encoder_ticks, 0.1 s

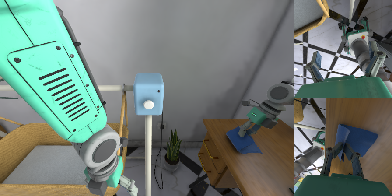R joints 107 46 55 81 -56 -66 12, 572 -350 818, -5 29 -96, 16 -94 -29, 3. L joints 155 -14 28 142 -2 -10 33, 269 140 833, 0 0 -100, 0 -100 0, 116. Torso joints 219. Base. Head 10 32. Camera 131 12 1244, 84 15 -53, 17 -99 0
3270,2572,2670,2967,1408,1298,2185,3,3816,1894,2365,3667,2022,1938,2423,116,219,0,0,2048,2159,2409

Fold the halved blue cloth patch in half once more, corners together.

3216,2603,2708,2884,1494,1264,2062,0,3815,1895,2364,3667,2021,1938,2423,116,219,0,0,2048,2159,2409
